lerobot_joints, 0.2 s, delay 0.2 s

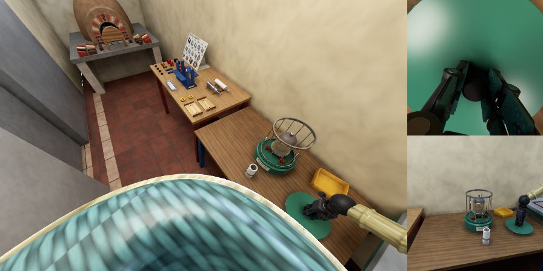R joints 84 56 54 109 -110 -53 52, 594 -327 743, 0 0 -100, 16 -99 0, 29. Torso joints 783. Base. Camera 107 48 1623, 46 40 -79, 66 -75 0
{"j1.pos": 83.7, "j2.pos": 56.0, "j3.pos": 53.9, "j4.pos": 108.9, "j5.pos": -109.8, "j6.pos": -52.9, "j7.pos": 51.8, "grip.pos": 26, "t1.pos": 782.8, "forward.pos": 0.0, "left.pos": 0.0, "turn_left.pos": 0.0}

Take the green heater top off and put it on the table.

{"j1.pos": 83.3, "j2.pos": 55.7, "j3.pos": 53.6, "j4.pos": 108.2, "j5.pos": -110.1, "j6.pos": -52.2, "j7.pos": 51.9, "grip.pos": 18, "t1.pos": 782.9, "forward.pos": 0.1, "left.pos": 0.0, "turn_left.pos": 0.0}
